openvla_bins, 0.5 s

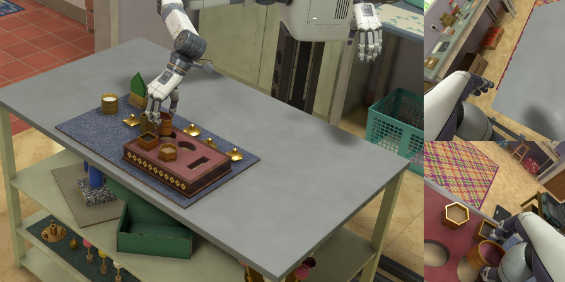R -140 -67 1845, -7 83 55, -72 34 -61, 33, tips 15 20 124, 24 68 126, 6 69 125, -10 42 56, -22 42 51. L 437 -275 1933, -7 83 55, -17 -55 82, 96, tips 15 12 123, 21 -106 124, 4 -106 125, -13 -107 122, -28 -104 102. Base. Camera 1087, 7 -83 -55

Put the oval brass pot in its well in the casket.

177 152 112 129 113 119 49 128 128 128 128 128 128 128 128 128 128 128 128 128 128 128 128 128 128 128 128 128 255 128 128 128 128 128 128 128 128 128 128 128 128 128 128 128 128 128 128
